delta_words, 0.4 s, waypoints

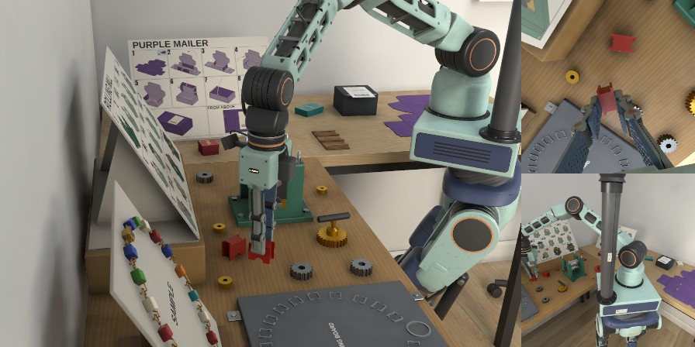R 17 552 955, -1 100 0, 40 0 92, 23. Base. Camera 633, 1 41 91, 100 -3 0

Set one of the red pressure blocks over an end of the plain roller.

R right 18 up 92 away 127 ccw 23 close 23 B500500500
